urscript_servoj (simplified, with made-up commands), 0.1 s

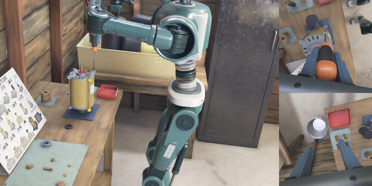R joints 119 69 -105 118 104 -97 48, 375 -305 384, -1 -1 -100, -1 100 -1, 50. L joints 98 6 -85 85 97 -96 139, 432 -48 372, 1 0 -100, -86 50 -1, 29. Torso joints 486. Base. Camera 67 1611 921, 7 -90 -43, -99 -11 7
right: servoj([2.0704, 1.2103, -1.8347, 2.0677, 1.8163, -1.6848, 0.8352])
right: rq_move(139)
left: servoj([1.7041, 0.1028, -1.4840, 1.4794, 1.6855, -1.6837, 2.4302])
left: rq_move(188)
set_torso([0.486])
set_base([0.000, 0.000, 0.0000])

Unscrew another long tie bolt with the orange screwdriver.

left: servoj([1.7138, 0.1003, -1.4574, 1.4717, 1.6916, -1.7103, 2.2286])
left: rq_move(253)
